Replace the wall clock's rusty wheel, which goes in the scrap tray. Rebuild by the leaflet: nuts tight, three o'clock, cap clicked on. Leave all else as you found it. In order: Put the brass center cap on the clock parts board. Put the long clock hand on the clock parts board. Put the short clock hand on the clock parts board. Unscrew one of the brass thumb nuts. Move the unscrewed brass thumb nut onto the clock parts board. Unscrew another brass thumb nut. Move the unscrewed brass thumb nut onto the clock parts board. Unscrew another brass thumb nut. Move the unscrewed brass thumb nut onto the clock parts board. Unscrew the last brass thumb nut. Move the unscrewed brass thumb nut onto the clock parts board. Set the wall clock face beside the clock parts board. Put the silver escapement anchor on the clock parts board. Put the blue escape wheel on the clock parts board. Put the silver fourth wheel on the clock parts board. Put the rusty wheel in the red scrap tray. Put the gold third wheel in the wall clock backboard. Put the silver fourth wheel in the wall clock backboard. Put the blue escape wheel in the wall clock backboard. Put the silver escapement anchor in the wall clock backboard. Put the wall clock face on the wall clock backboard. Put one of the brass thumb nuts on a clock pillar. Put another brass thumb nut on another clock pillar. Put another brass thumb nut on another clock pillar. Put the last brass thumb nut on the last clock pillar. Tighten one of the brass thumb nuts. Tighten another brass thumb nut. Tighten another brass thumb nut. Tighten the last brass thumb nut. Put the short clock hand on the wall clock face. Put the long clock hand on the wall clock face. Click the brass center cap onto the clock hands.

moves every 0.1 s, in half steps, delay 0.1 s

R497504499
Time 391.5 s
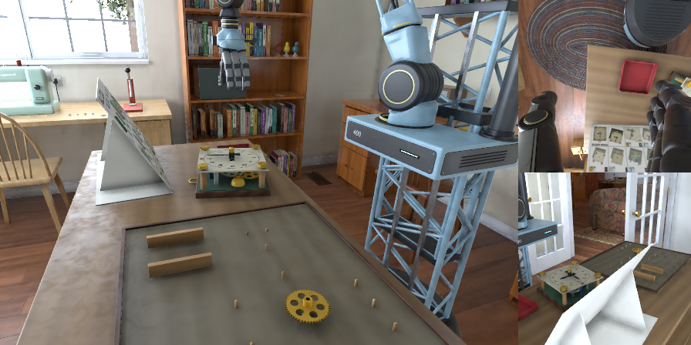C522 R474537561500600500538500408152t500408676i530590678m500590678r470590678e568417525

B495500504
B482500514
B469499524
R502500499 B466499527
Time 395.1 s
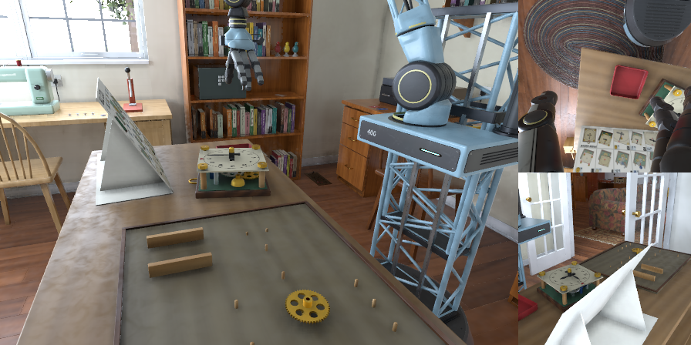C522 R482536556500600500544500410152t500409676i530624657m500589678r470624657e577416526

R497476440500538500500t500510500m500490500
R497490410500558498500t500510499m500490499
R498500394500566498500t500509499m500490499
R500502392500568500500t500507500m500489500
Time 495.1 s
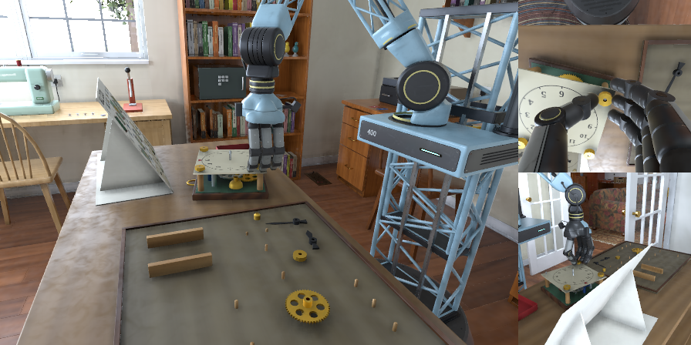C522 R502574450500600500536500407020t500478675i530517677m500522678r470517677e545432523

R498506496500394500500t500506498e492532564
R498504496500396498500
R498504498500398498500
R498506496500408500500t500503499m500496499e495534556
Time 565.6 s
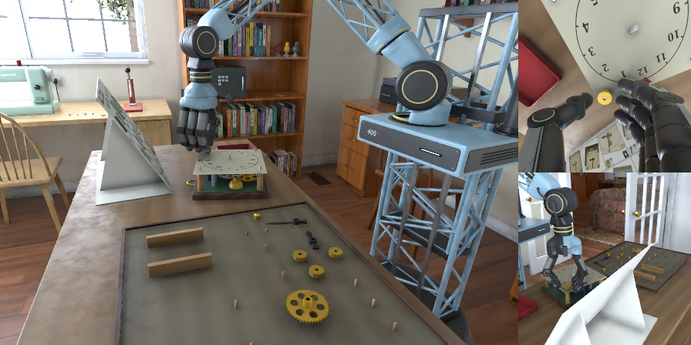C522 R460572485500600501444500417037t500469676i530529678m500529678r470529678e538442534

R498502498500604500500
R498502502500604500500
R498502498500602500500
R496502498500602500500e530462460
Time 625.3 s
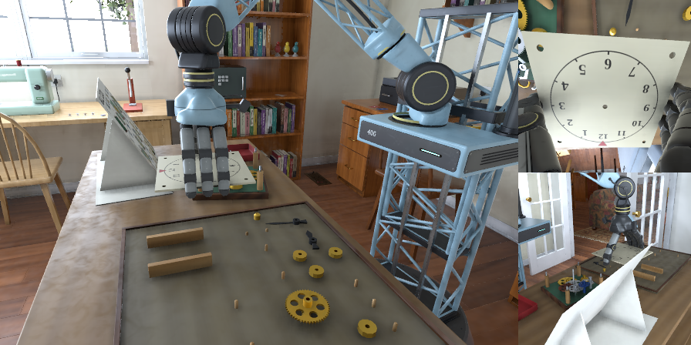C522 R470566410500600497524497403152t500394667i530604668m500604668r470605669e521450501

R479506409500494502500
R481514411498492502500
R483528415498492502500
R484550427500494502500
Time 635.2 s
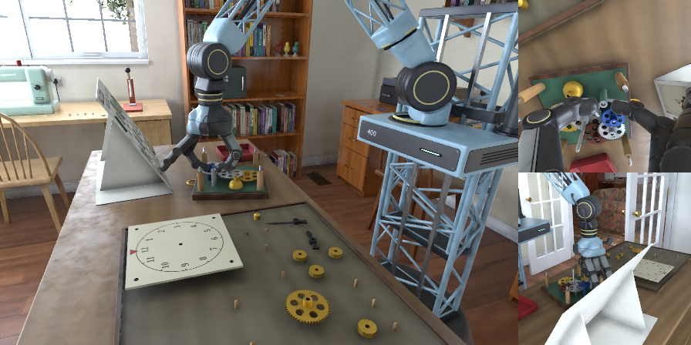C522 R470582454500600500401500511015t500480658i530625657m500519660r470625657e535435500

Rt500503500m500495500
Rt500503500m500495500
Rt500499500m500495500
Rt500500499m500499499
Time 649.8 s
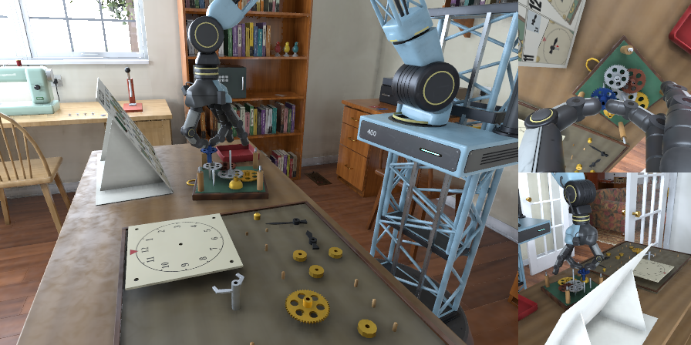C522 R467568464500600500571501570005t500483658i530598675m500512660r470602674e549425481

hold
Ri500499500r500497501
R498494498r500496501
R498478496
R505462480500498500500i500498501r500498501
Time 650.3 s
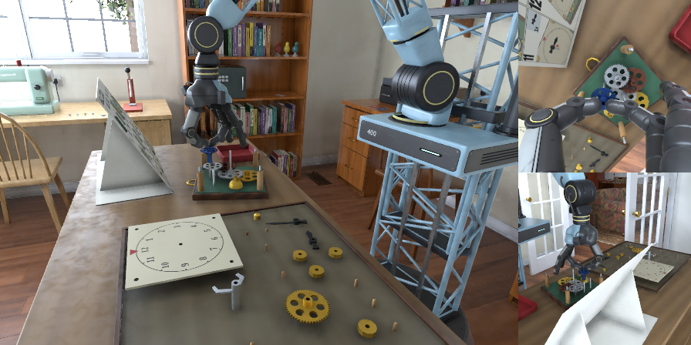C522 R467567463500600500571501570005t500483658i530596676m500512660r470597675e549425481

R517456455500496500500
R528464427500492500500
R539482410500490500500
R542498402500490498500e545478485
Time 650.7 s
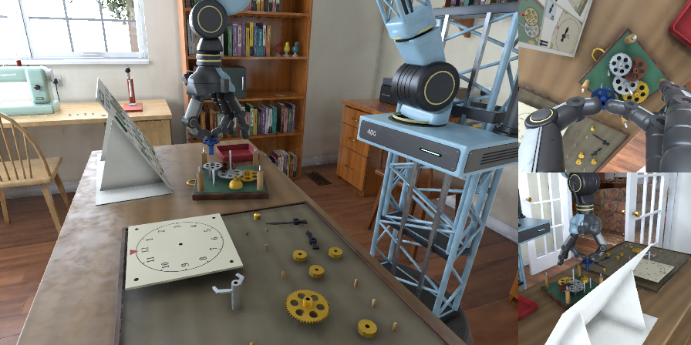C522 R471559456499600499569501572005t500483658i530595677m500512660r470595676e555422479

R542504398498490498500
R542504398498490500500
R542502396498490500500
R544502396498490500500
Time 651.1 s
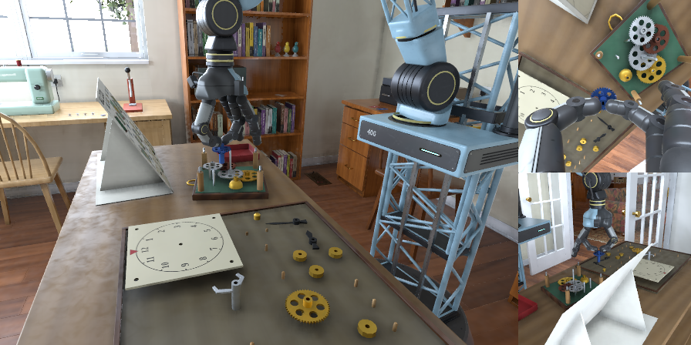C522 R479559436500600499564501577005t500483658i530594677m500512660r470595676e559421473

R542502398498490500500
R542504400498490500500
R544502398498490500500e527490481
R542504398498488500500e525492481
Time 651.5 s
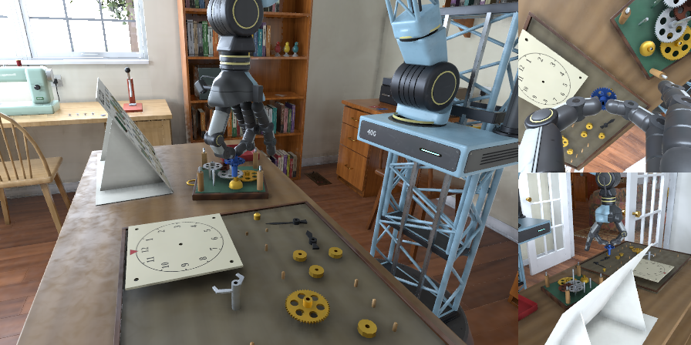C522 R489558416499600498558502581005t500483658i530594677m500512660r470595676e561421466

R542502398498488500500e525494479
R542502396498490500500
R544502398498490500500
R542504398498490500500
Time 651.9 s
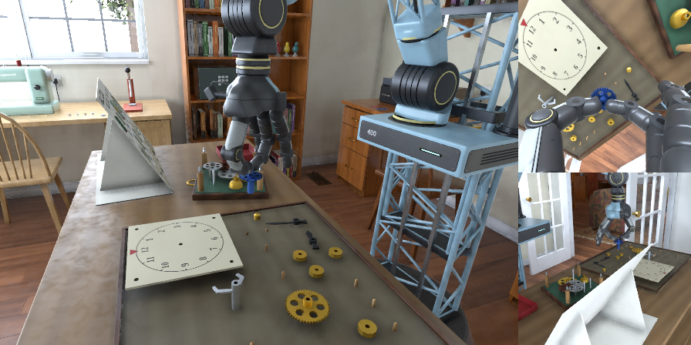C522 R498559395499600498552502585005t500483658i530594677m500512660r470595676e562423459

R542508398498490500500
R540522402498490500500
R537546414498490500500e504512464
R528570433e502518458
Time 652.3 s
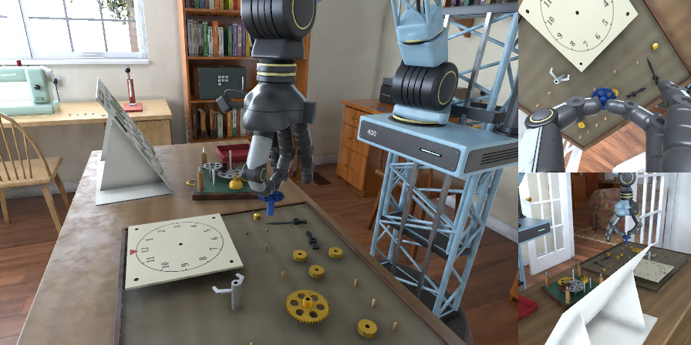C522 R507560375500600497546503589005t500483658i530594677m500512660r470595676e562426449

R516586457498496500500e515518447
R507582478e529512446
R500564492e532504460
R496540500e527494481
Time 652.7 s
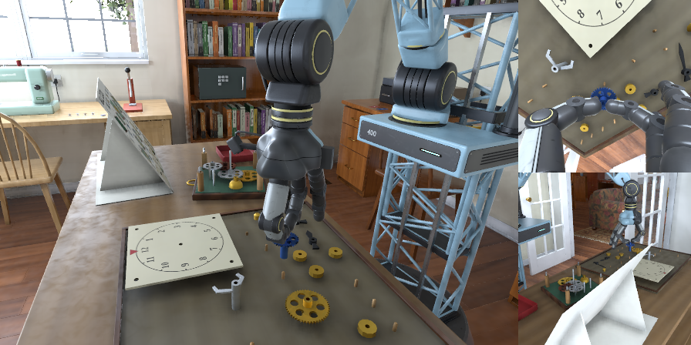C522 R512575365500600496543503590005t500483658i530594677m500512660r470595676e560433436

R498518502
R498506502
hold
hold
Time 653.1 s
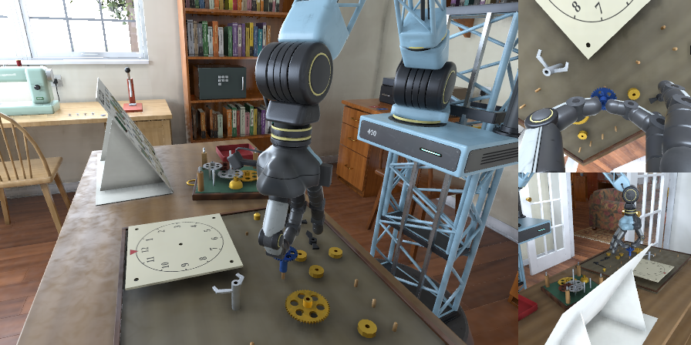C522 R512580365500600496543504590005t500483658i530594677m500512660r470595676e561435432

R498508498
R498514498e526488499
R498516500e528488496
R498514498e528486498
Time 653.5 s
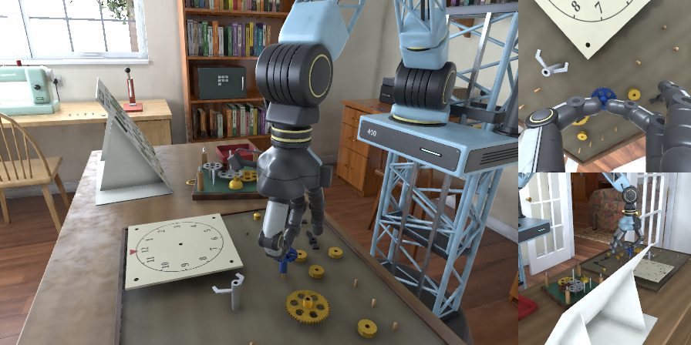C522 R511581365500600496543504590005t500483658i530594677m500512660r470595676e562435431

R498508500
hold
hold
hold
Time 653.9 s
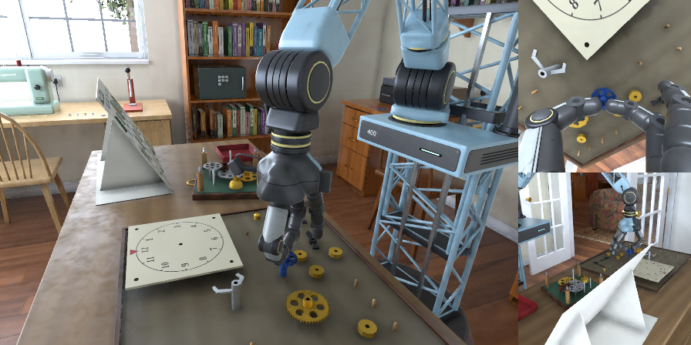C522 R512582365500600496543504590005t500483658i530594677m500512660r470595676e563436429

R496510500
R498518500t500504498m500494497e522488499
R498516500t500501499m500498499
Rt500499500m500501500
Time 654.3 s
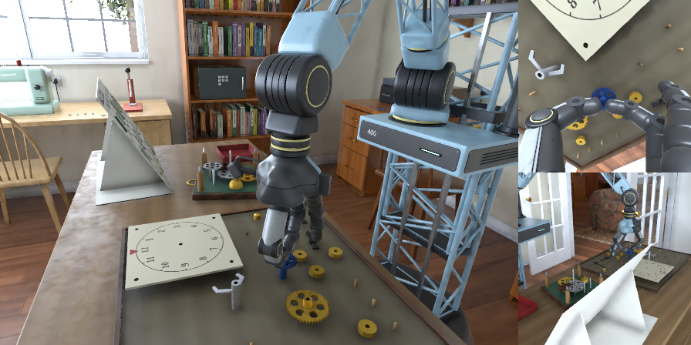C522 R512584365500600496543504590005t500483659i530594677m500512660r470595676e563436428

R496504500
Rt500499500m500502500
Rt500498500
Rt500496500m500504500
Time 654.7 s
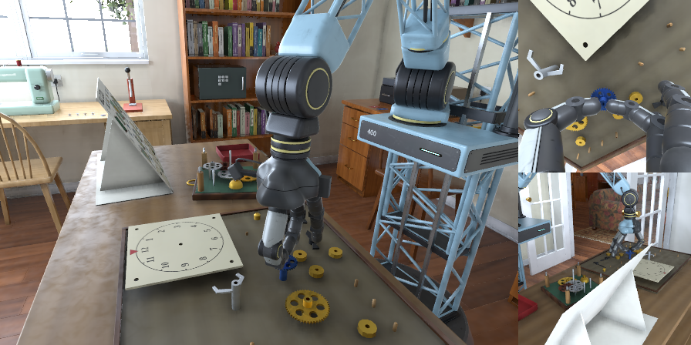C522 R512584365500600496543504590007t500482658i530594677m500513660r470595676e563437428

Rt500493500i500511494m500508500r500511494
Ri500517491m500508500r500517491
Ri500519489m500506500r500520488
Ri500517488r500516489
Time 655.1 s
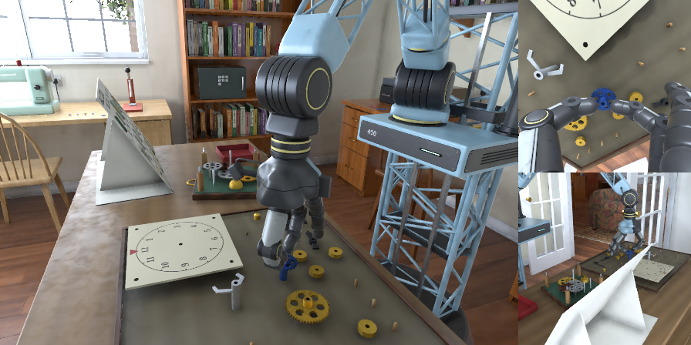C522 R512584365500600496543504590020t500476658i530606671m500520660r470607670e563437428

Ri500513490r500514490
Ri500510492r500510492
Rt500501500i500507495
Rt500501500
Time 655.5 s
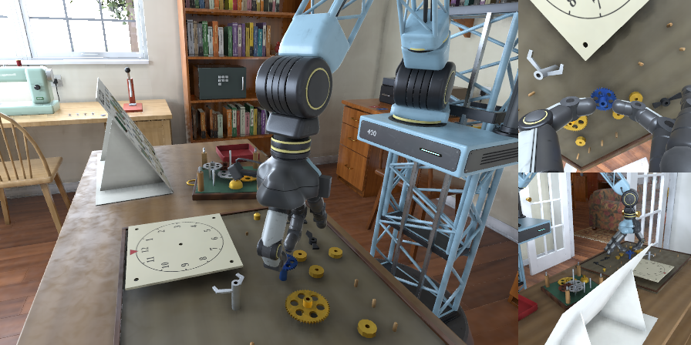C522 R512584365500600496543504590023t500475658i530623658m500522660r470623658e563437428

hold
Rr500501499
Ri500502498
R498492498i500502498
R498474498e543470512
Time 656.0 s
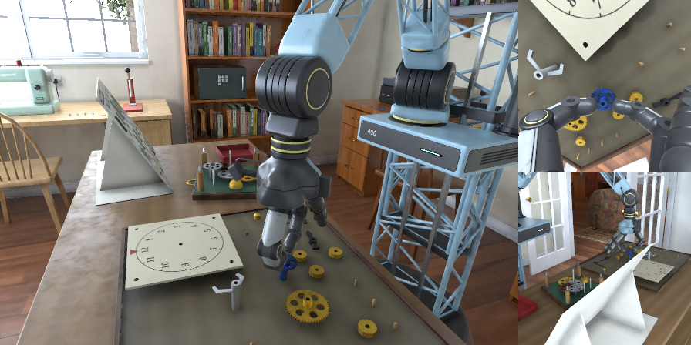C522 R512584365500600496543504590022t500476658i530623659m500522660r470625657e563437428

R496446504e557458523
R495420510500502500500i500503497
R484414533500506500500
R470426562500512500500
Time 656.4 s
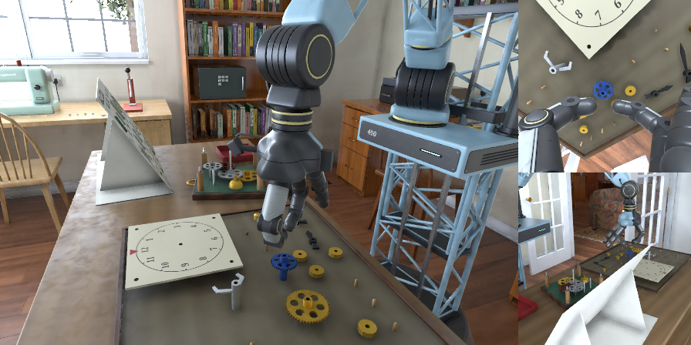C522 R511572366499600495544505590022t500476658i530623659m500522660r470625657e569432430

R461454588502516498500
R456480602502518498500
R454498608502518498500
R454502608502518498500
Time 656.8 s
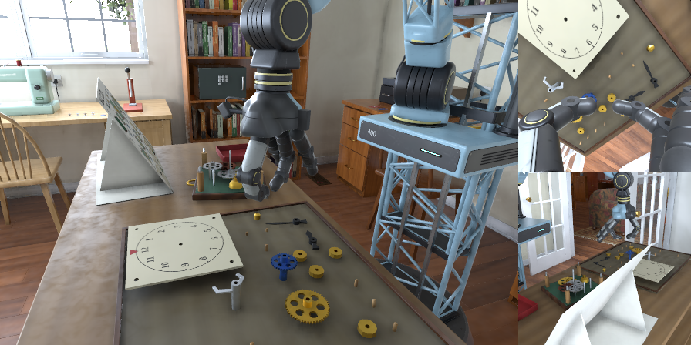C522 R504563384499600496553504585022t500476658i530622659m500522660r470625657e572425441

R454502610502520498500
R454504610502520498500
R452504609502520500500
R454504608504520500500e505478552
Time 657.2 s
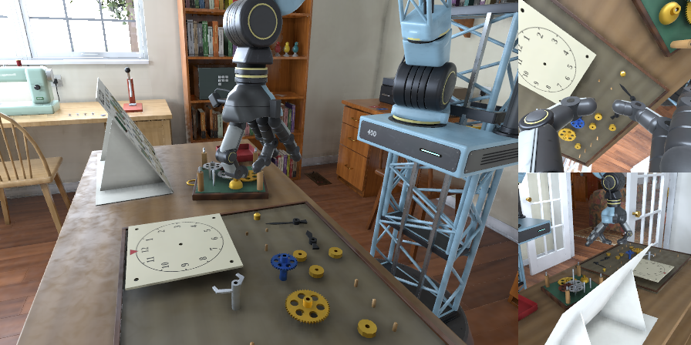C522 R495563406500600496564503577022t500476658i530622659m500522660r470625657e570423448

R454502608504520500500e503478552
R454502610502518498500e503482548
R452504609502518498500e506484542
R454504608502520500500
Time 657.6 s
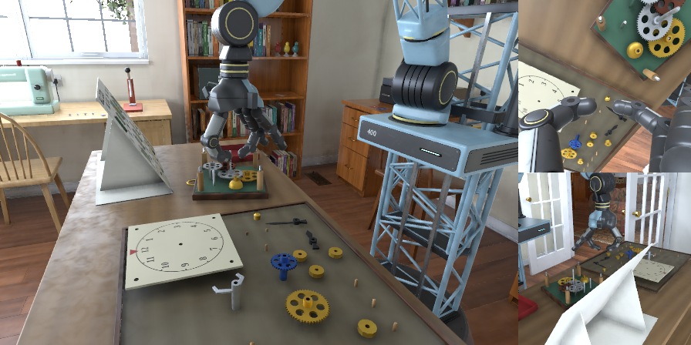C522 R486563429500600497574502567022t500476658i530622659m500522660r470625657e566421456

R454502608502520500500
R454502610502520500500
R452502609502520500500
R454504610502520500500
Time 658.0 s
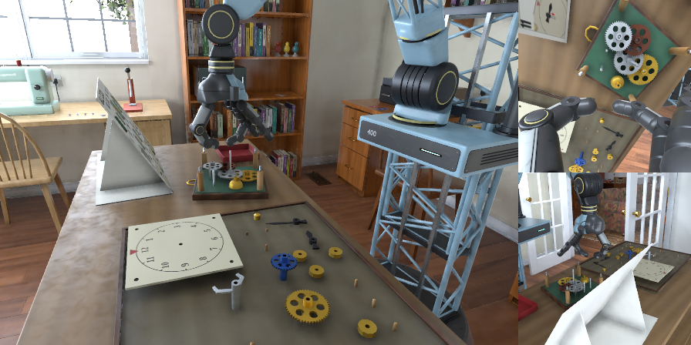C522 R477563451499600498583501556022t500476658i530622659m500522660r470625657e562422462

R458516600502518500500
R463538588502516500500
R473554561502510500500
R484554531
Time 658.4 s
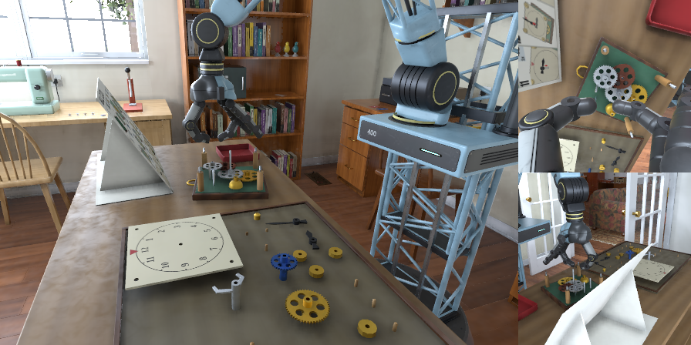C522 R469567470500600499589501546022t500476658i530622659m500522660r470625657e554425466

R494540508502502500500
R498522498
hold
hold
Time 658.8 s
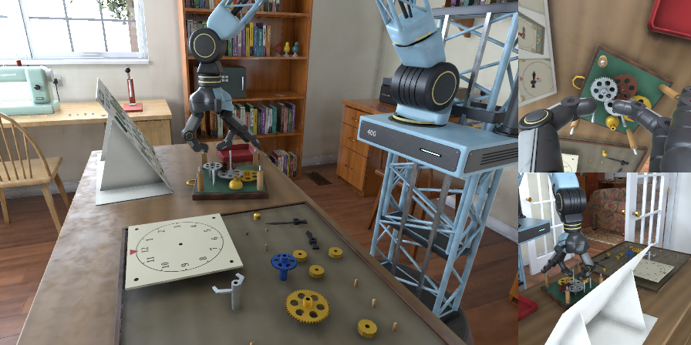C522 R468574472500600500589500545022t500476658i530622659m500522660r470625657e549428465

hold
R498516500
R498530502e505492514
R498540502
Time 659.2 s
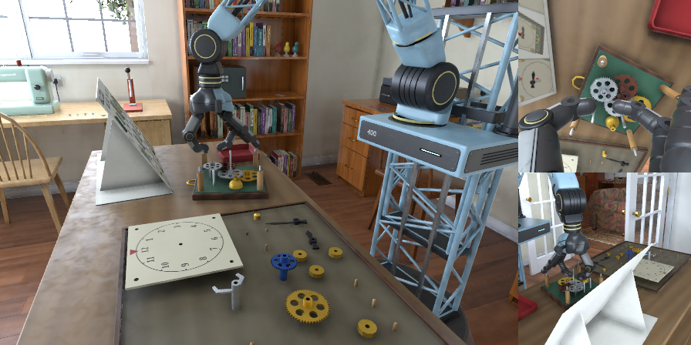C522 R468575472500600500589500545022t500476658i530622659m500522660r470625657e548428465

R496540502
R498536500
R498530500
R498520500
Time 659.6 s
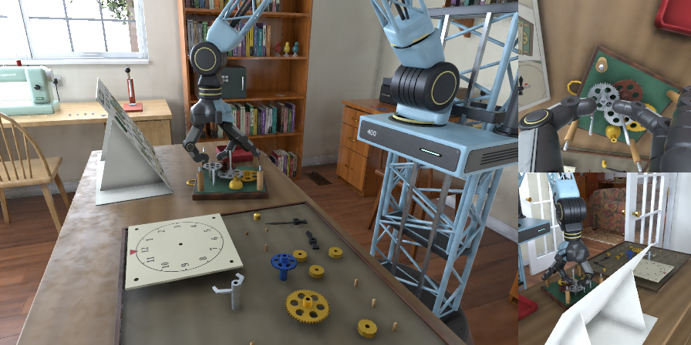C522 R468582472500600500589500545022t500476658i530622659m500522660r470625657e544431465

hold
hold
Rt500502500i500502498m500498500
Rt500505500m500495500
Rm500495500
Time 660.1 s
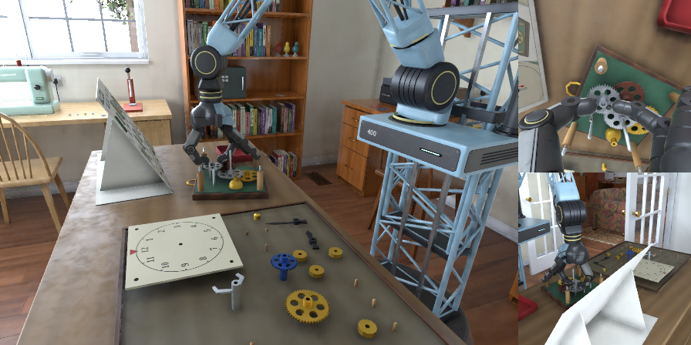C522 R468584473500600500589500545021t500477658i530622659m500521660r470625657e543432465

Rt500504500m500495500
Rt500504500m500495500
Rm500495500
Rt500504500m500495500
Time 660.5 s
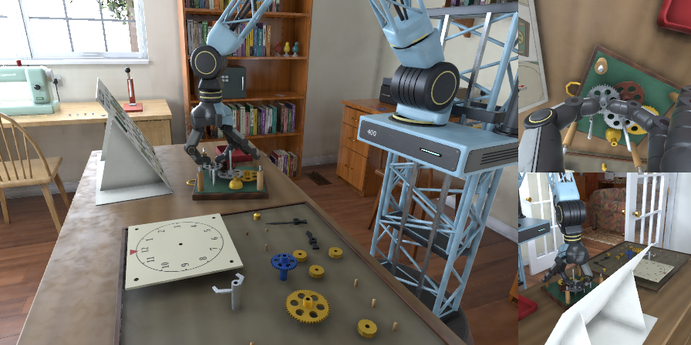C522 R468584473500600500589500545010t500481658i530621660m500515660r470625657e543432465

Rt500499500m500495500
Rt500500499m500499499
Rt500502498i500502498m500496497r500497503
Rt500504498i500499501m500496497r500494505
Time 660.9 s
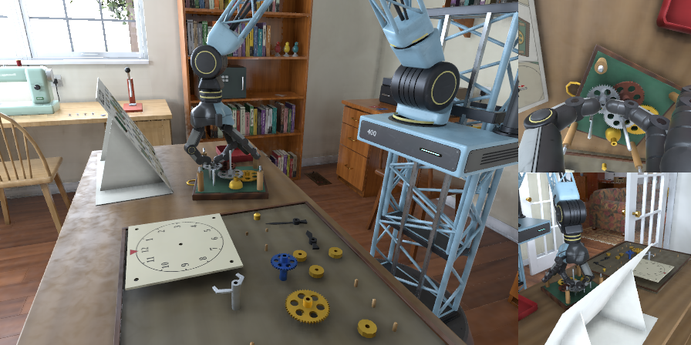C522 R468583473500600500589500545007t500481658i530621660m500512661r470625657e543432465

Rt500504498i500497503r500493506
R498502498i500496503r500492506
R498494498i500496503m500495498r500492506
R498482500t500504498i500495503m500494497r500492506
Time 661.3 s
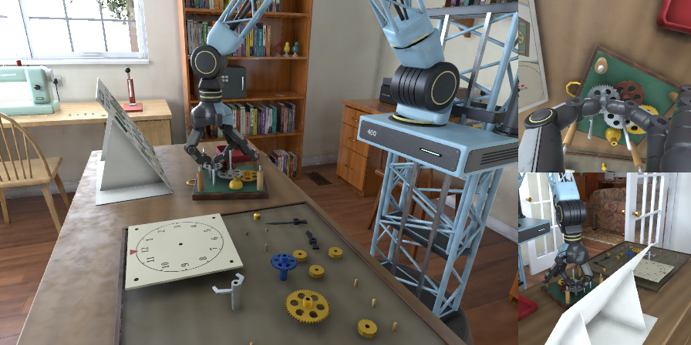C522 R468583472500600500589500545005t500483658i530617663m500512660r470617663e543432465

R498472500t500505498i500493505m500493497r500492505
R496468500i500492505m500492496r500492505
R496468500i500492505r500492505
R496468500t500506497i500492505r500492505
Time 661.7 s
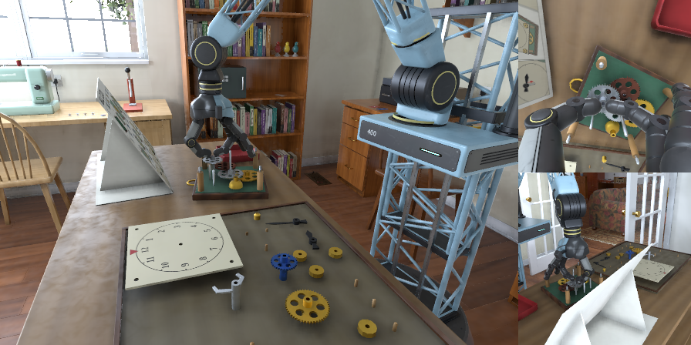C522 R468577472500600500589501545005t500483658i530609669m500511660r470607670e546430465

R498472500i500492505r500492505
R498478498i500492504r500493503
R498488498
hold
